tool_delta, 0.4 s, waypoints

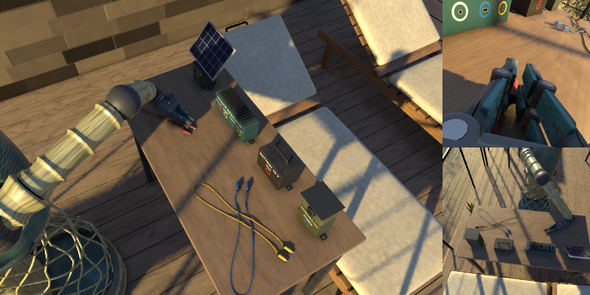R -140 1248 1052, 79 34 -51, -54 -1 -84, 11. Base. Camera 1277, 1 81 59, 100 -1 0

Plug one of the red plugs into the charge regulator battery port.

R522500494503494499489 B500500500
